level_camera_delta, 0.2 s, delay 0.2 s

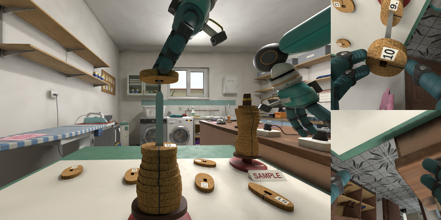R 392 64 292, 45 88 -13, 39 -6 92, 94, tips 0 -56 145, 12 55 146, -12 54 146. L -5 -75 219, -46 89 -2, 19 8 -98, 46, tips 0 33 145, 12 -32 147, -12 -29 146. Base. Head -1 0. Camera 233, 0 0 100, 100 0 0

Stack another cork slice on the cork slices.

R500500500500500500501t500500500i500500500m500500500 L500534500500500500485t500491498i500507498m500504499 B500500500 E500500
